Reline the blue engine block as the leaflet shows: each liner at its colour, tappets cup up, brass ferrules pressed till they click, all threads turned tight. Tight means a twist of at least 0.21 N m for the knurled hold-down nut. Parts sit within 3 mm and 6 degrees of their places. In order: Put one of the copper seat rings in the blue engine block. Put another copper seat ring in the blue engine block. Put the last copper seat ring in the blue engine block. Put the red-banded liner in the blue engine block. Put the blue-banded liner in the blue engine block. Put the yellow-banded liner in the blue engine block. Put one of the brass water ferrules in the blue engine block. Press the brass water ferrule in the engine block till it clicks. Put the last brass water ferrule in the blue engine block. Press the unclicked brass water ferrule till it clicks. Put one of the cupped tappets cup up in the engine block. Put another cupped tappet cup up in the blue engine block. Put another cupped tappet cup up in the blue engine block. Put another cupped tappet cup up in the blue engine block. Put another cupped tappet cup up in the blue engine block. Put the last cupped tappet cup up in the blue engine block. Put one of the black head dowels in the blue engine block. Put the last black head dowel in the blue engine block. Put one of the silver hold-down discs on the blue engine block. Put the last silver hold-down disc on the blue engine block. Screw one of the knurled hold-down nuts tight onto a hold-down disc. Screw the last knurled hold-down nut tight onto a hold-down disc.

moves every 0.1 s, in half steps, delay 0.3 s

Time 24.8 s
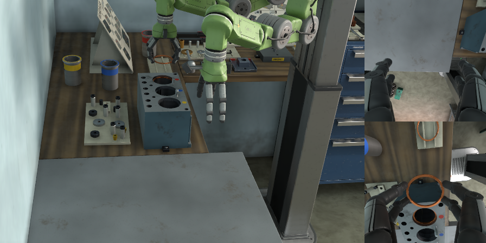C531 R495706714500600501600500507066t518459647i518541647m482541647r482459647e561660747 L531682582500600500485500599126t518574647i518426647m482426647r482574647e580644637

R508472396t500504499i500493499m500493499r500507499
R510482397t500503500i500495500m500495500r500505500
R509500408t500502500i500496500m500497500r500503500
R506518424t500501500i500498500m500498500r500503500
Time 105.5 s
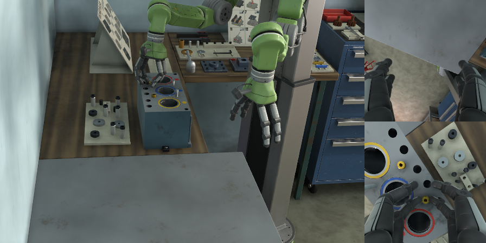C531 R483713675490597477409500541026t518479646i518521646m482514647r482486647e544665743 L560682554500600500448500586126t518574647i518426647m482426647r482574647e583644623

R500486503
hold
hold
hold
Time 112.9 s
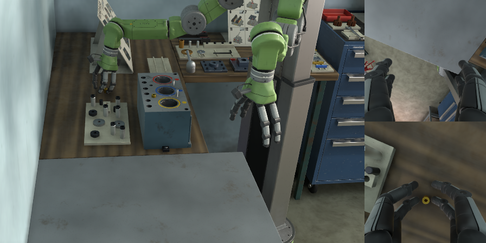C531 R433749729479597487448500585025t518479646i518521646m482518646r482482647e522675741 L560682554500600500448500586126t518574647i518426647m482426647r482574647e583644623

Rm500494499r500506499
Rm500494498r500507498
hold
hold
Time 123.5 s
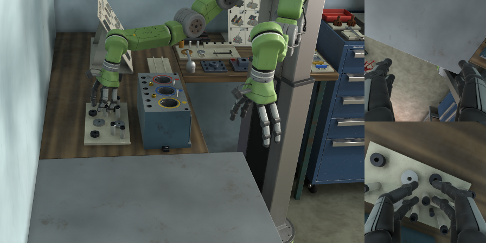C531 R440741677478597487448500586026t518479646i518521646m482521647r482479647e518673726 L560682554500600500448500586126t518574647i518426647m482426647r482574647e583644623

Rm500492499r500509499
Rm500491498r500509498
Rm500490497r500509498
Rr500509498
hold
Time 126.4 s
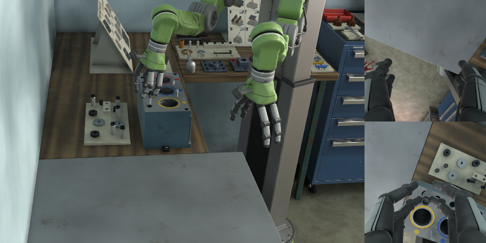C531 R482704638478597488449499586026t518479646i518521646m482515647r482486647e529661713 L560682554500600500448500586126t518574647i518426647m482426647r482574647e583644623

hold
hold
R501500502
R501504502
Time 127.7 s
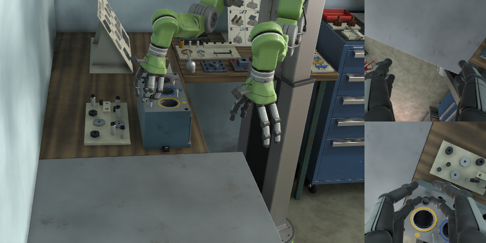C531 R482707637479597487449500586026t518479646i518521646m482515647r482486647e529662713 L560682554500600500448500586126t518574647i518426647m482426647r482574647e583644623

R501498504
hold
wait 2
R500506503
R498514504
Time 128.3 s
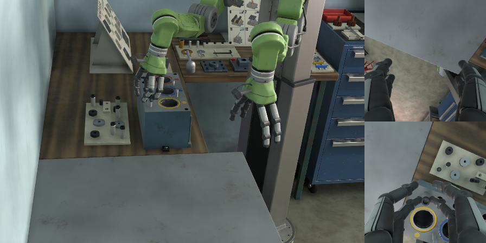C531 R482707638479597487449500586026t518479646i518521646m482515647r482486647e529663713 L560682554500600500448500586126t518574647i518426647m482426647r482574647e583644623

R500520506
R501520504
R501518504
R501512504
R501506504
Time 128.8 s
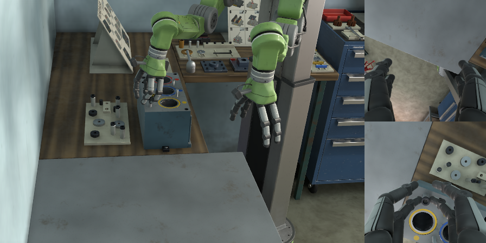C531 R482710638479597487449500586026t518479646i518521646m482515647r482486647e530664714 L560682554500600500448500586126t518574647i518426647m482426647r482574647e583644623

hold
hold
hold
R501498504500498500500m500495499r500505499
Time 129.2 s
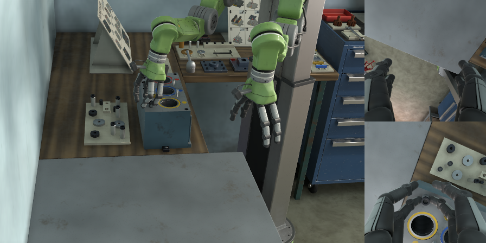C531 R482712638479597487449500586026t518479646i518521646m482515647r482486647e530665714 L560682554500600500448500586126t518574647i518426647m482426647r482574647e583644623

Rm500499500r500501500
Rt500499500i500501500m500501500r500499500
R500496503t500498500i500502500m500502500r500498500
R500486503
R498472504t500501500i500499500
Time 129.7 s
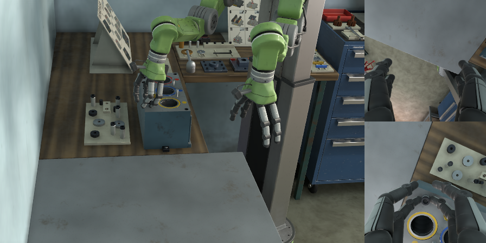C531 R482712638479597487448500585026t518479646i518521647m482516648r482485648e530665714 L560682554500600500448500586126t518574647i518426647m482426647r482574647e583644623

R493466514i500498500
R481468527t500501500m500504499r500496499
R461482549r500495499
R444494566r500496499
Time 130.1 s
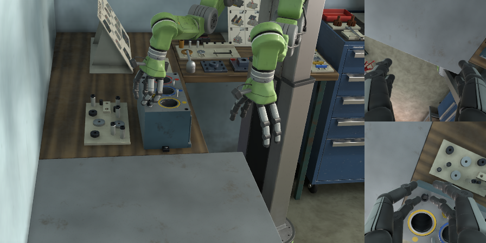C531 R481708639479597487448500585027t518479646i518522647m482517648r482483648e529663714 L560682554500600500448500586126t518574647i518426647m482426647r482574647e583644623

R433512578
R428524579
R428534579
R430538578
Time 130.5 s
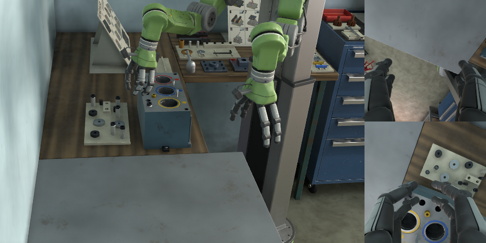C531 R470707651479597487448501585026t518479646i518521646m482521647r482479647e528664720 L560682554500600500448500586126t518574647i518426647m482426647r482574647e583644623

R429540577
R430544575
R430546575
R430546575
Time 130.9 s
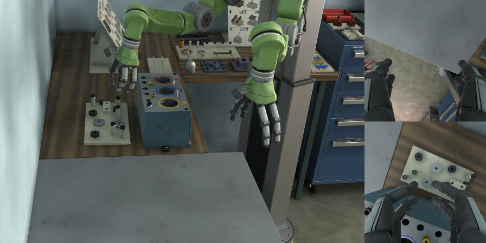C531 R454715667479597487448500585026t518479646i518521646m482521647r482479647e525666725 L560682554500600500448500586126t518574647i518426647m482426647r482574647e583644623

R430546575
R432546574
R435542569
R440538559
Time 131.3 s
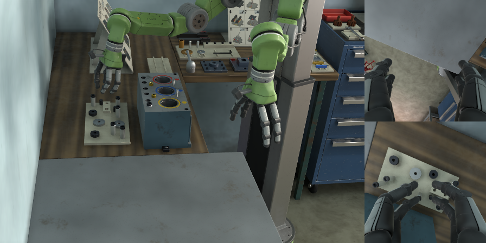C531 R439725682480597487448501585026t518479646i518521646m482521647r482479647e519669728 L560682554500600500448500586126t518574647i518426647m482426647r482574647e583644623

R457530545
R474522528
R489510515
R498502504
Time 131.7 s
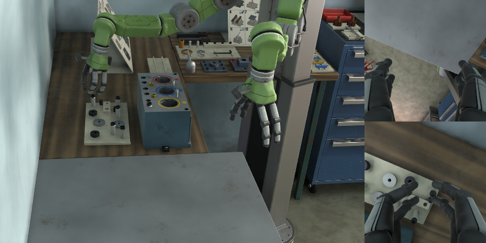C531 R426733694480597487448501585026t518479646i518521646m482521647r482479647e511669730 L559682554500600500448500586126t518574647i518426647m482426647r482574647e583644623

hold
hold
hold
hold
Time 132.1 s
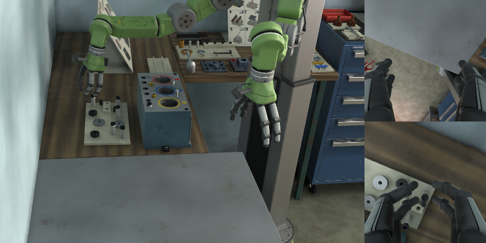C531 R425735696479597487448500585026t518479646i518521646m482521647r482479647e511669730 L560682554500600500448500586126t518574647i518426647m482426647r482574647e583644623

hold
R501500502
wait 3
R503506500500502500500
R504514502
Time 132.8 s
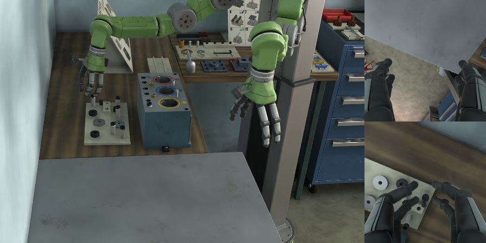C531 R425735695479597487448500585026t518479646i518521646m482521647r482479647e511669730 L560682554500600500448500586126t518574647i518426647m482426647r482574647e583644623

R504520502
R501520502
R501516502
R501512502
hold
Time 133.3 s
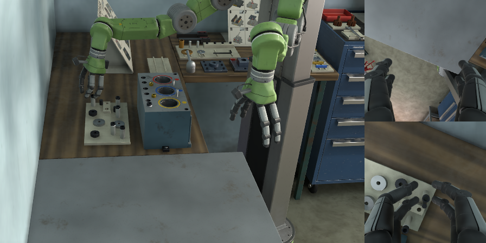C531 R425738695479597487449500586026t518479646i518521646m482521647r482479647e511670730 L560682554500600500448500586126t518574647i518426647m482426647r482574647e583644623

hold
hold
R503500503m500492499r500508499
hold
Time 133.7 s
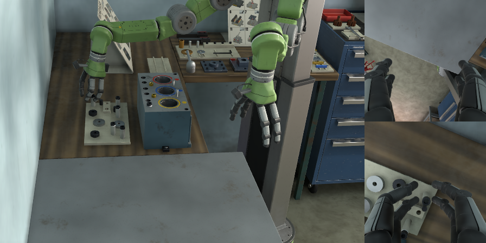C531 R425740695479597487449500586026t518479646i518521646m482521647r482479647e511671730 L560682554500600500448500586126t518574647i518426647m482426647r482574647e583644623

Rm500492499r500508499
Rm500492499r500508499
Rm500492499r500508499
Rm500492499
Rm500491498r500509498
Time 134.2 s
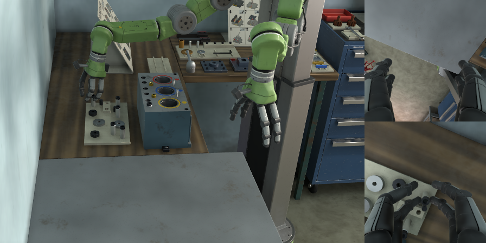C531 R425741695479597487449500586026t518479647i518521646m482516646r482485646e511671730 L560682554500600500448500586126t518574647i518426647m482426647r482574647e583644623

hold
hold
R500488500m500490497
R502474499
R504460483
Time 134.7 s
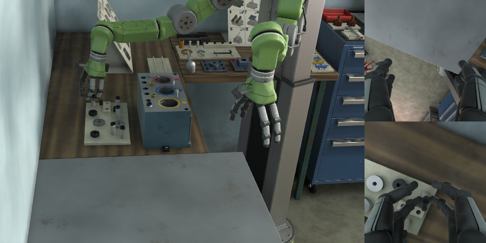C531 R425740695479597487449500586026t518479647i518521646m482516648r482486647e511671730 L560682554500600500448500586126t518574647i518426647m482426647r482574647e583644623

R510450468500498500500
R520440449500496500500
R532434436
R545434433500498500500
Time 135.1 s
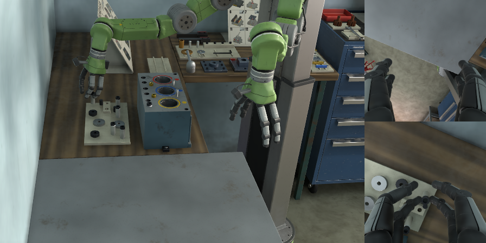C531 R426735693479597487448500586026t518479647i518521646m482515648r482485648e511669729 L559682554500600500448500586126t518574647i518426647m482426647r482574647e583644623

R553436433499496498500
R562438437499496498500
R567440440
R574446445500496497500e526480488
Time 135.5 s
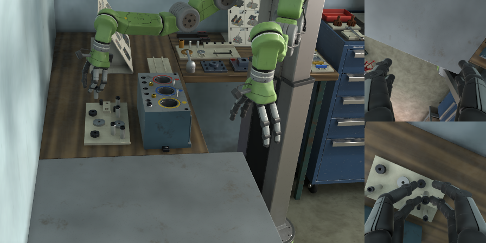C531 R433721680478597487446500584026t518479647i518521646m482515648r482485648e515666725 L560682554500600500448500586126t518574647i518426647m482426647r482574647e583644623

R578450447e528480489
R583456450500496500500
R586460450
R589466450500496497500
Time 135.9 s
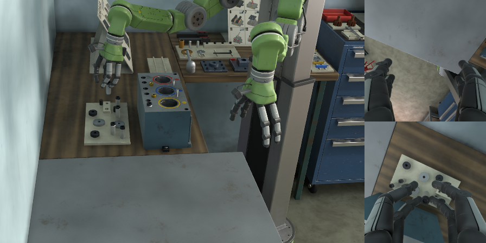C531 R448709667479597486444500583026t518479647i518521646m482515648r482485648e521663723 L560682554500600500448500586126t518574647i518426647m482426647r482574647e583644623

R589474450500496497500
R583488453
R571500457499498498500
R551510470
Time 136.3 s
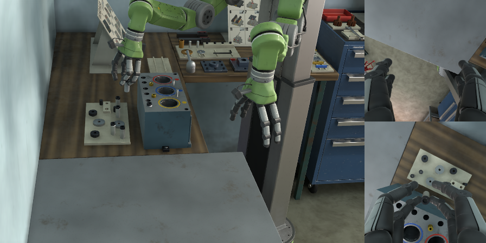C531 R466702656479597486442500582026t518479647i518521646m482515648r482485648e528662722 L560682554500600500448500586126t518574647i518426647m482426647r482574647e583644623

R531516481499498498500
R513510491
R504504499
hold
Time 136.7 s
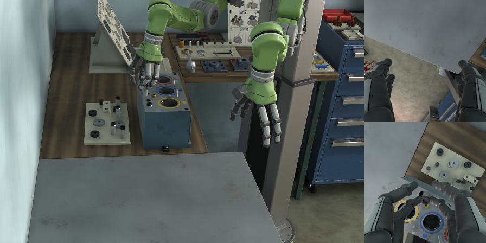C531 R479702648479597485441500581026t518479647i518521646m482515648r482485648e531663721 L560682554500600500448500586126t518574647i518426647m482426647r482574647e583644623

hold
hold
hold
R501498504
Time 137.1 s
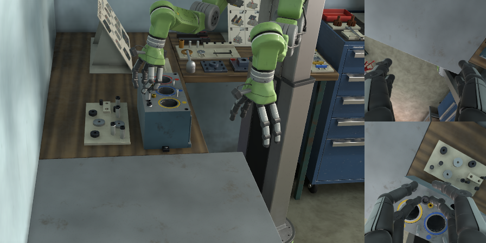C531 R480703647480597485441500581026t518479647i518521646m482515648r482485648e531663720 L560682554500600500448500586126t518574647i518426647m482426647r482574647e583644623

R500498506
hold
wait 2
R503500503
R505504503
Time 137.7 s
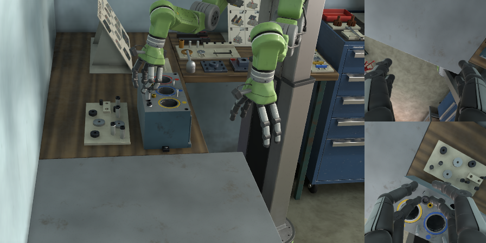C531 R480703647480597485441501581026t518479647i518521646m482515648r482485648e531663721 L560682554500600500448500586126t518574647i518426647m482426647r482574647e583644623

R505508503
R503510503
R503508503
R501508504
hold
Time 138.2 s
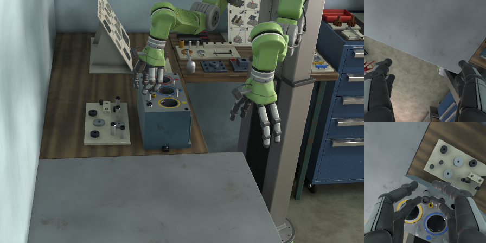C531 R481705647480597485441500581026t518479647i518521646m482515648r482485648e532664721 L560682554500600500448500586126t518574647i518426647m482426647r482574647e583644623

hold
R501498502
hold
hold
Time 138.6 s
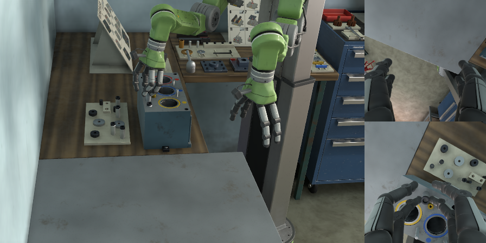C531 R481706647480597485441500581026t518479647i518521646m482515648r482485648e532664721 L560682554500600500448500586126t518574647i518426647m482426647r482574647e583644623

R501506504
R500514506
R498520504
R498522504500500500500
